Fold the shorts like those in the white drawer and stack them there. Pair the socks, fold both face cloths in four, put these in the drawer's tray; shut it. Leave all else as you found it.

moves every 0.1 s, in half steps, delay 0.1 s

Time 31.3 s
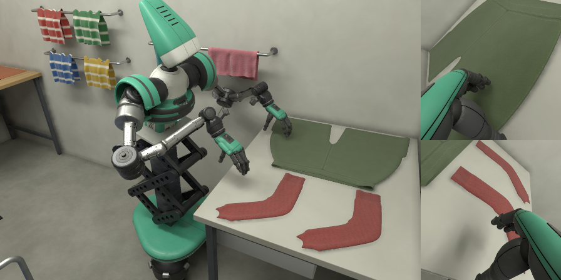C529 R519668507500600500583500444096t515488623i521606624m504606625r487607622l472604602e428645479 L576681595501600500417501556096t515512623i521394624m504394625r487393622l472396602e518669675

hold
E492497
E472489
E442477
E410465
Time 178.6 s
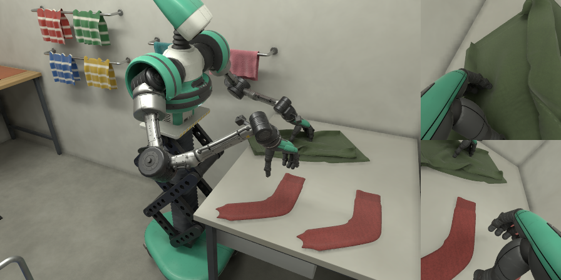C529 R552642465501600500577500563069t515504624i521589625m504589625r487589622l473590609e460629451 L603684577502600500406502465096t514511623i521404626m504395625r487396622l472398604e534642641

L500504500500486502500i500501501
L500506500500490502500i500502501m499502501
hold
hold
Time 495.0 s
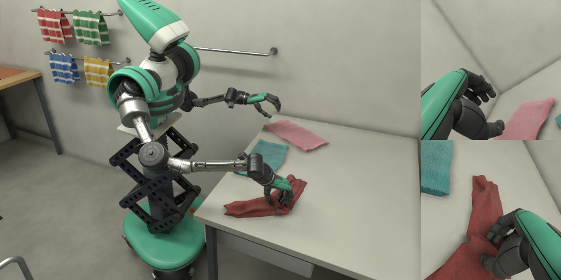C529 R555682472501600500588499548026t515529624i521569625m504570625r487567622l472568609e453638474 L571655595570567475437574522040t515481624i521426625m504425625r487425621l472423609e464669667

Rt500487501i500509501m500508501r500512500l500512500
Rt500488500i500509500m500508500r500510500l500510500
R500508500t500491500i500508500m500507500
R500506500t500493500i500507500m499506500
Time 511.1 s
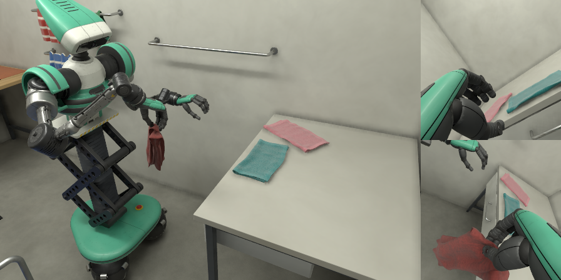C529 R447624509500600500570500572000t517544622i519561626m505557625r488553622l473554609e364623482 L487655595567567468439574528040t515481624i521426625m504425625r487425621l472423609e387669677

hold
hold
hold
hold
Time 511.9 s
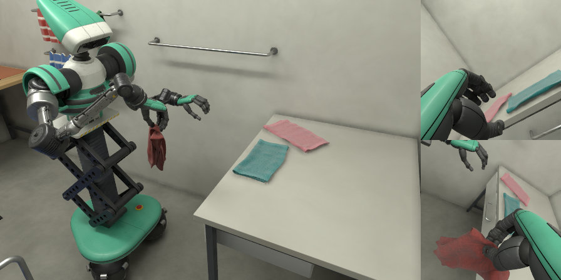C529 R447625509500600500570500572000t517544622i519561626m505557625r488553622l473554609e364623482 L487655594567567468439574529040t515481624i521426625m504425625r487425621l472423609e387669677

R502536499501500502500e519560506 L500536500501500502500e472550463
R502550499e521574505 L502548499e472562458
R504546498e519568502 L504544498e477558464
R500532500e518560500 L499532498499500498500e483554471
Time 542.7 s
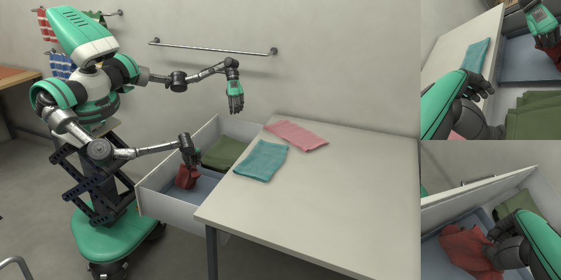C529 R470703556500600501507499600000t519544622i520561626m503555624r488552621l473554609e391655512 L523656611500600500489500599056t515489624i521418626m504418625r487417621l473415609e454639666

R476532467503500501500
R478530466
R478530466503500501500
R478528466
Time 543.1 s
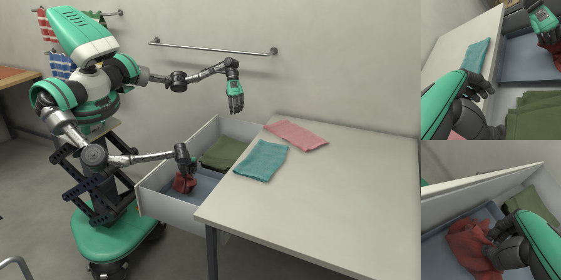C529 R465711547500600503508497600000t519544622i520561626m503555624r488552621l473554609e385659508 L523656611500600500489500599056t515489624i521418626m504418625r487417621l473415609e454639666

R475528465
R475526465502500499500
R476526463
R476526463503500501500
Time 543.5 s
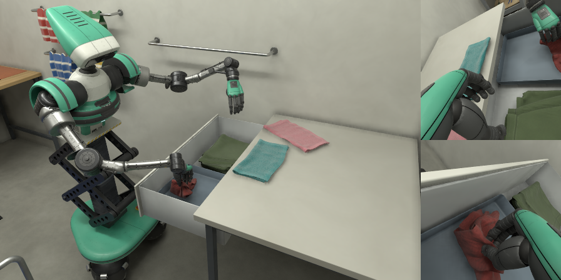C529 R461716541500600504508496600000t519544622i520561626m503555624r488552621l473554609e381661505 L523656611500600500489500599056t515489624i521418626m504418625r487417621l473415609e454639666

R474524462503500501500
R475522464
R479516468502498499500
R485512476
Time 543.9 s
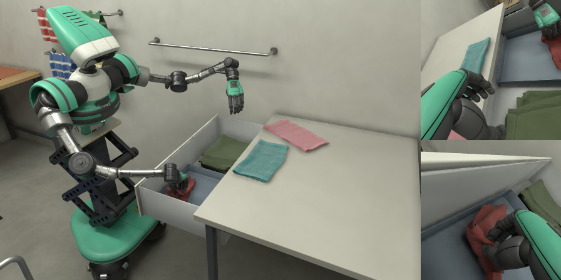C529 R456722533500600506508494600000t519544622i520561626m503555624r488552621l473554609e376662502 L523656611500600500489500599056t515489624i521418626m504418625r487417621l473415609e454639666

R493506486
hold
hold
hold
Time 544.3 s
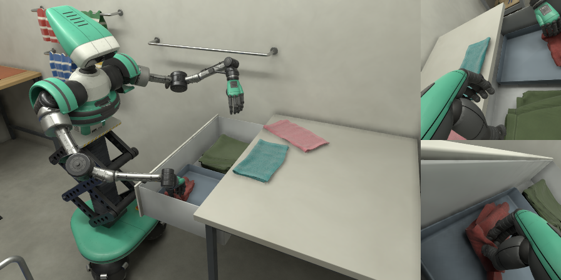C529 R454723530500600507507493600000t519544622i520561626m503555624r488552621l473554609e374663501 L523656611500600500489500599056t515489624i521418626m504418625r487417621l473415609e454639666

hold
R498498501
R496500500
hold
R495502498
R495502498500502500500
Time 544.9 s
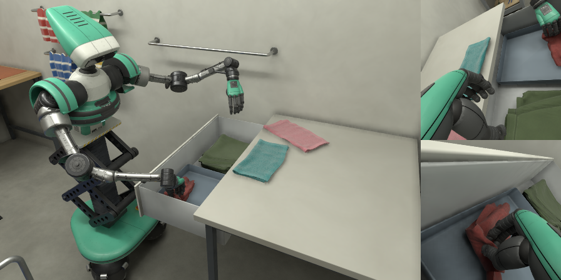C529 R453723530500600507507493600000t519544622i520561626m503555624r488552621l473554609e374663501 L523656611500600500489500599056t515489624i521418626m504418625r487417621l473415609e454639666

R495502498
R495500498
R496500500
R496500500t501527485i500479491m501494496r499502501l500502500
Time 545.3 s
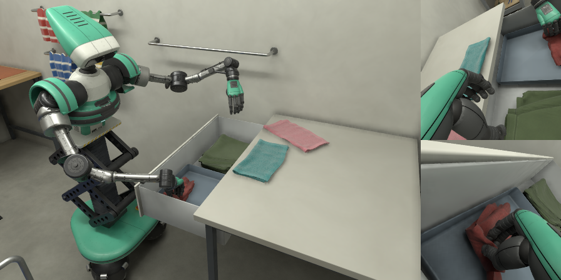C529 R452724529500600507508493599000t519544622i520561626m503555624r488552621l473554609e372663500 L523656611500600500489500599056t515489624i521418626m504418625r487417621l473415609e454639666

R496500500t498508497i500489497m501499499r499505501l500505500
R497498499t496487501i501502499m500508500r500512500l500508500
R499496498t495491502i500498500m500503501r500505500l500505500
R499496498t495485501i500504500m500508501r500507500l500508500
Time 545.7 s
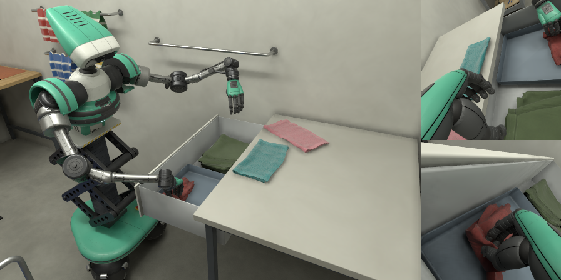C529 R451724529500600507508493599008t517538623i521561625m504560624r487560622l473560609e372664500 L523656611500600500489500599056t515489624i521418626m504418625r487417621l473415609e454639666

R500496500t498486501i500510500m500510501r500510500l500512500
Rt500485500i500514500m500514500r500514500l499514500
Ri500511500r500511500l500511500
Rt501495500
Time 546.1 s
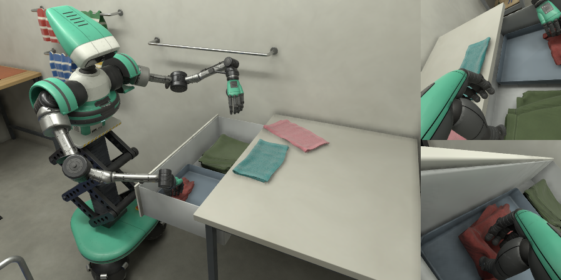C529 R451723529500600507508493599032t514523625i521570626m504570626r487570622l472572609e372663500 L523656611500600500489500599056t515489624i521418626m504418625r487417621l473415609e454639666

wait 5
R498498501
hold
hold
hold
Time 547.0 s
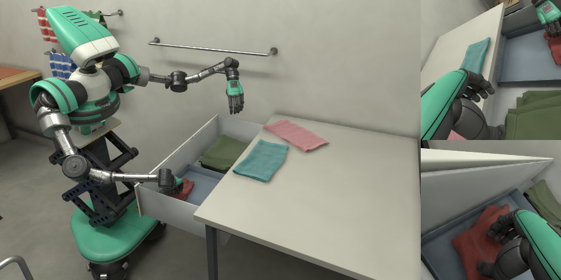C529 R451723529500600507508493599043t515518625i521575626m504575625r487576622l473578609e371663499 L523656611500600500489500599056t515489624i521418626m504418625r487417621l473415609e454639666

R500482500500502500500
R502462499
R504440498500504500500
R504426500498506501500
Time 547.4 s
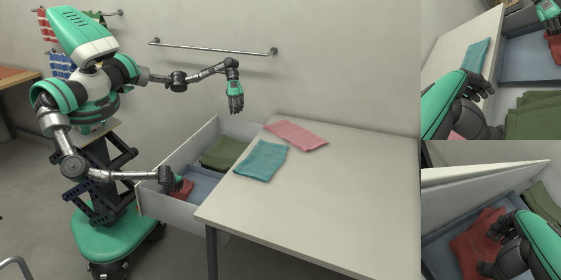C529 R451718529500600507509493599043t515518625i521576626m504575625r487576622l473578609e371663498 L523656611500600500489500599056t515489624i521418626m504418625r487417621l473415609e454639666

R505418497497512499500e493476472
R504416495497516499500
R502414490498520501500
R500414487499522503500
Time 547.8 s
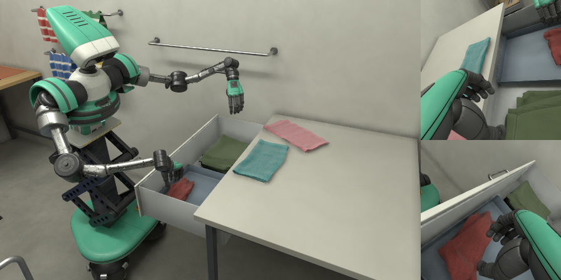C529 R452698528501600504520496598043t515518625i521576626m504575625r487576622l473578609e368657492 L523656611500600500489500599056t515489624i521418626m504418625r487417621l473415609e454639666

R501420484500524500500
R498434483500524500500
R497450481500526500500
R497460481501528497500
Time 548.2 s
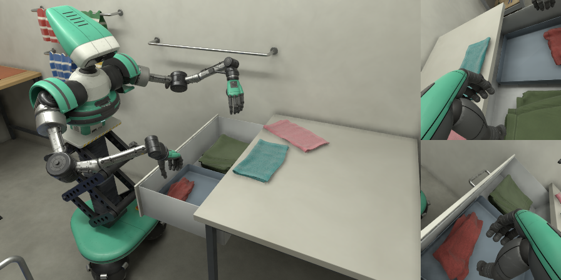C529 R452685525501600504535496594043t515518625i521576626m504575625r487576622l473578609e366654488 L523656611500600500489500599056t515489624i521418626m504418625r487417621l473415609e454639666

R494466480503530496500
R493466479504532495500
R493468477504532495500e465486480
R493470477503530496500
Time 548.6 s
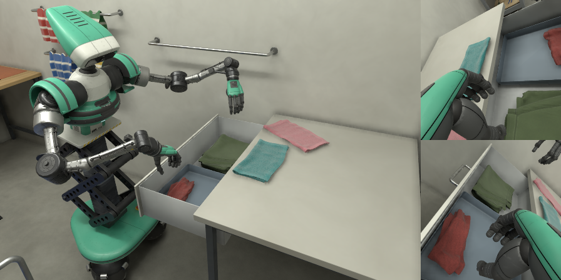C529 R451677520506600505558492581043t515518625i521576626m504575625r487576622l473578609e357652483 L523656611500600500490500599056t515489624i521418626m504418625r487417621l473415609e454639666

R490474476504530498500
R489476474504530498500
R489476470503530496500
R489476470503530496500
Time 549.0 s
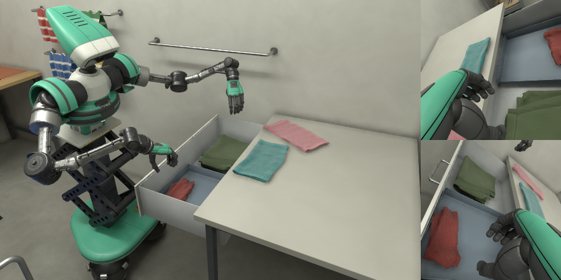C529 R449672516508599506572490568043t515518625i521576626m504575625r487576622l473578609e351650481 L523656611500600500489500599056t515489624i521418626m504418625r487417621l473415609e454639666

R488480468503530496500
R487482466503530496500
R484486465503530496500
R484486465503530496500
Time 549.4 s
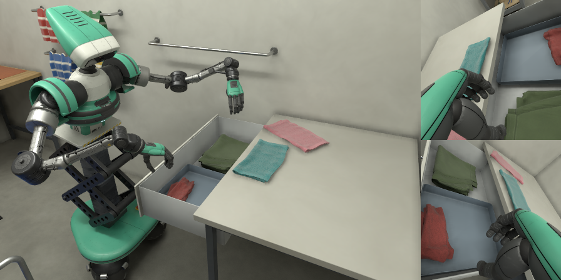C529 R446668508513599506587486547043t515518625i521576626m504575625r487576622l473578609e341646477 L523656611500600500489500599056t515489624i521418626m504418625r487417621l473415609e454639666

R483490464503530496500
R483492464503530496500
R485496467501526497500
R489498474501518497500
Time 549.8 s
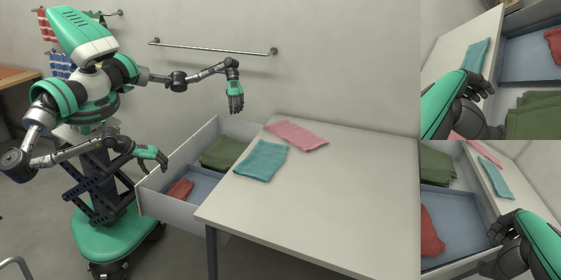C529 R443666500516599505595483527043t515518625i521576626m504575625r487576622l473578609e332643476 L523656611500600500489500599056t515489624i521418626m504418625r487417621l473415609e454639666

R493500486502510499500
hold
hold
hold
B501502497
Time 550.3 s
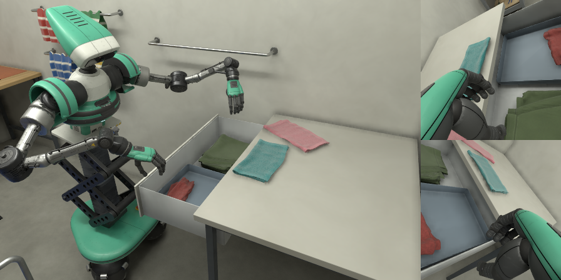C529 R442666498517598505596483523043t515518625i521576626m504575625r487576622l473578609e330642476 L523656611500600500489500599056t515489624i521418626m504418625r487417621l473415609e454639666

B504508486
B509516471
B515524456
B519530444
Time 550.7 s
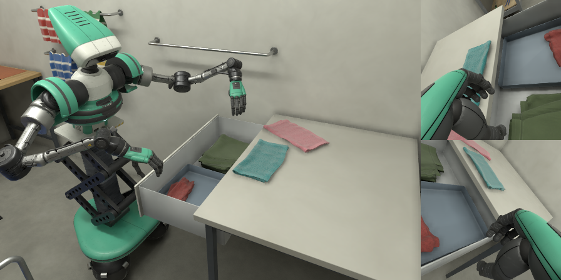C529 R439666495517598503597482516043t515518625i521576626m504575625r487576622l473578609e326642481 L528655601500600500497500600056t515489624i521418626m504418625r487417621l473415609e464639661

B523534435
B525537429
B525538427
B524537429
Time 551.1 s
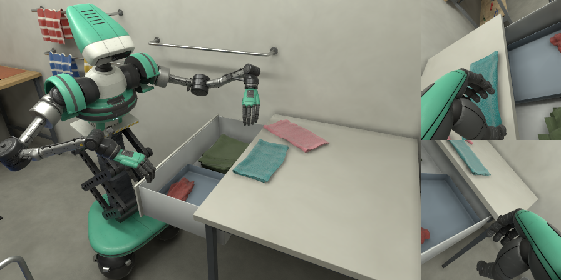C529 R434666488517598500598483498043t515518625i521576626m504575625r487576622l473578609e321642492 L540656577500600500515500599056t515489624i521418626m504418625r487417621l473415609e484639649

B522534435
B519530444
B515524455
B510516469
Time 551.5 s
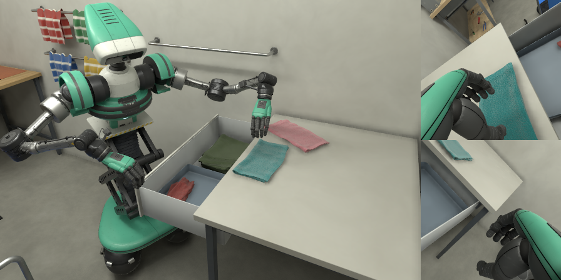C529 R426666481517599497596483479043t515518625i521576626m504575625r487576622l473578609e315642510 L548656547500600500534500594056t515489624i521418626m504418625r487417621l473415609e509639627

L497498500500500500500 B505508485
L494496501
hold
hold
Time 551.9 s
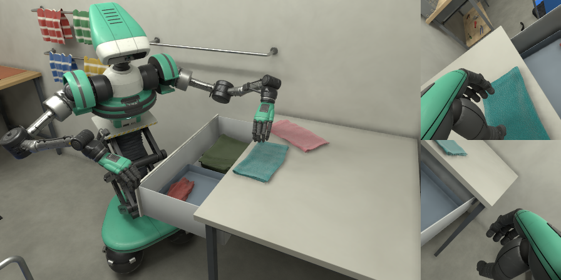C529 R424666481517598496596483476043t515518625i521576626m504575625r487576622l473578609e315642512 L548656543500600500537500593056t515489624i521418626m504418625r487417621l473415609e512639624

hold
hold
hold
hold
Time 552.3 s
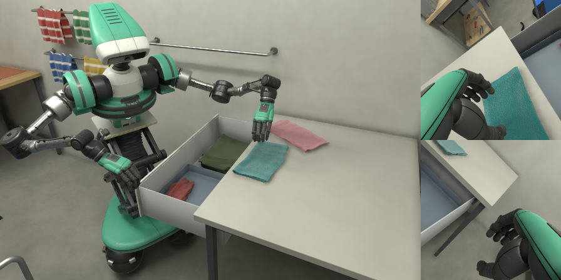C529 R425666481517598496596483476043t515518625i521576626m504575625r487576622l473578609e315642512 L548656543500600500537500593056t515489624i521418626m504418625r487417621l473415609e512639624

L502512501500502500500
L507528500500504500500
L513544499500506500500
L514552500500506500500m500501500l500501500
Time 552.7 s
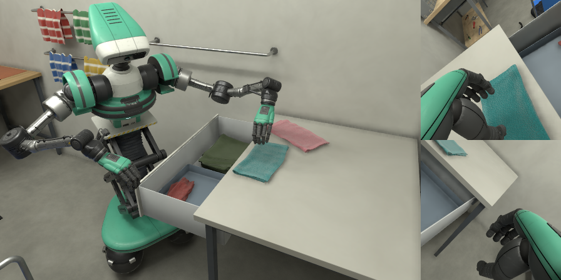C529 R424666481517598496596483476043t515518625i521576626m504575625r487576622l473578609e315642512 L550661543500600500539500592056t515489624i521418626m504418625r487417621l473415609e511640623

L514556500500508500500
L514558500500508500500
L516558499498508499500t500499500
L514556500498508499500t500498500i500501500r500501500
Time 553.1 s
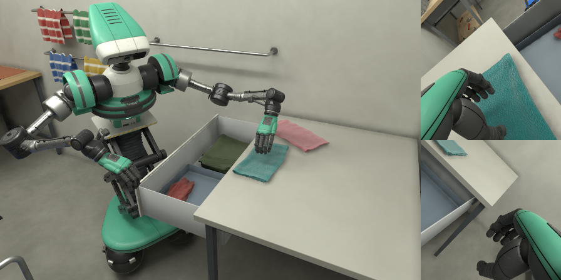C529 R424666481517598496596483476043t515518625i521576626m504575625r487576622l473578609e315642512 L552672543500600500543500590055t515489624i521418626m504419625r487417621l473416609e511642622

L512544501500506500500t500499500
L510532500501504498500
L506516499
hold
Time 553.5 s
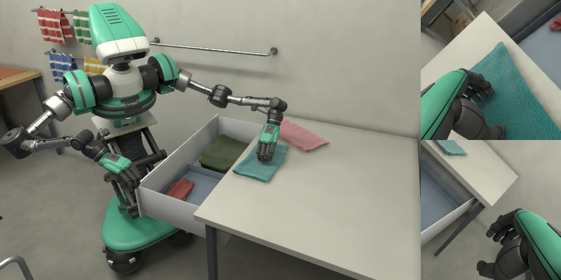C529 R424666481517598496596483476043t515518625i521576626m504575625r487576622l473578609e315642512 L555682543500600500547500588054t515488624i521419626m504419625r487418621l473416609e510643619

hold
L499500502
L499504502
L500506500
L500506500
